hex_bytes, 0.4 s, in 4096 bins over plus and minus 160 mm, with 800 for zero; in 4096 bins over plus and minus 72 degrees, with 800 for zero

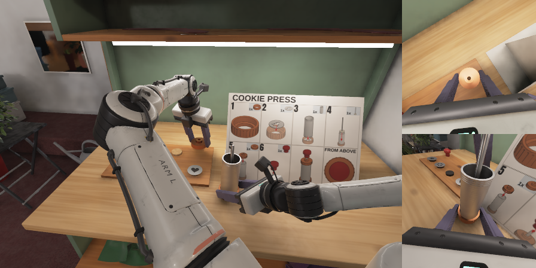R 85 471 453, -46 58 67, 83 0 56, 63. L -8 423 656, 17 94 29, 87 0 -50, 61. Base. Camera 492, 0 51 86, 100 1 0

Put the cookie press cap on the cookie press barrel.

8008008008008008009605D5A0655F800800800992800800800
